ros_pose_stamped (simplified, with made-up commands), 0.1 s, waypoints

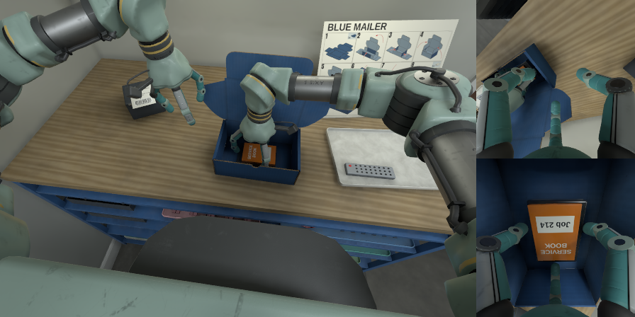R 495 9 900, 0 0 -100, -85 53 0, 96, tips 0 -57 147, 49 28 147, -48 27 147. L 491 191 1057, 5 -14 -99, 5 99 -14, 74, tips 0 46 146, 39 -23 146, -39 -22 146. Base. Head 7 55. Camera 99 11 1430, 57 7 -82, 13 -99 0
right_pose: {position: {x: 0.4954, y: 0.0092, z: 0.9000}, orientation: {x: 0.484, y: -0.875, z: 0.001, w: 0.000}}
right_gripper: {position: 0.0964}
right_thumb: {thumb_x: 0.0000, thumb_y: -0.0568, thumb_z: 0.1466}
right_index: {index_x: 0.0492, index_y: 0.0277, index_z: 0.1469}
right_middle: {middle_x: -0.0481, middle_y: 0.0271, middle_z: 0.1466}
left_pose: {position: {x: 0.4914, y: 0.1908, z: 1.0567}, orientation: {x: 0.021, y: 0.997, z: -0.071, w: 0.026}}
left_gripper: {position: 0.0741}
left_thumb: {thumb_x: 0.0000, thumb_y: 0.0456, thumb_z: 0.1461}
left_index: {index_x: 0.0388, index_y: -0.0227, index_z: 0.1463}
left_middle: {middle_x: -0.0388, middle_y: -0.0221, middle_z: 0.1464}
base: {forward: 0.0000, left: 0.0000, turn_left: 0.000}
head: {pan: 0.128, tilt: 0.959}

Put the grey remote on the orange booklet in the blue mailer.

right_pose: {position: {x: 0.4955, y: 0.0092, z: 0.9400}, orientation: {x: 0.484, y: -0.875, z: 0.000, w: -0.001}}
right_gripper: {position: 0.0978}
right_thumb: {thumb_x: 0.0000, thumb_y: -0.0579, thumb_z: 0.1466}
right_index: {index_x: 0.0502, index_y: 0.0285, index_z: 0.1468}
right_middle: {middle_x: -0.0488, middle_y: 0.0277, middle_z: 0.1465}
left_pose: {position: {x: 0.4918, y: 0.1901, z: 1.0564}, orientation: {x: 0.020, y: 0.997, z: -0.072, w: 0.023}}
left_gripper: {position: 0.0737}
left_thumb: {thumb_x: 0.0000, thumb_y: 0.0461, thumb_z: 0.1462}
left_index: {index_x: 0.0384, index_y: -0.0229, index_z: 0.1464}
left_middle: {middle_x: -0.0388, middle_y: -0.0223, middle_z: 0.1463}
base: {forward: -0.0004, left: 0.0003, turn_left: 0.001}
head: {pan: 0.130, tilt: 0.958}
